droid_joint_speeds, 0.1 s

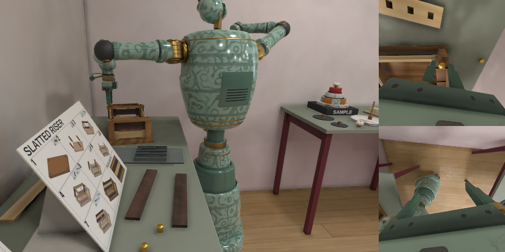R joints 166 63 -147 119 -96 106 -172, 361 -343 372, 0 -1 -100, -1 -100 1, 110. L joints 81 94 -92 110 111 -89 109, 332 505 149, 0 0 -100, 92 -39 0, 30. Torso joints 378. Base. Camera -1150 740 485, 85 -43 -31, -44 -90 4

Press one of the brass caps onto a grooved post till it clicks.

[0.00, 0.00, 0.00, 0.00, 0.00, 0.00, 0.00, 0.00, 0.05, 0.04, 0.11, 0.04, 0.13, -0.19, 0.06, 0.73, 0.000, 0.000, 0.000, 0.00]
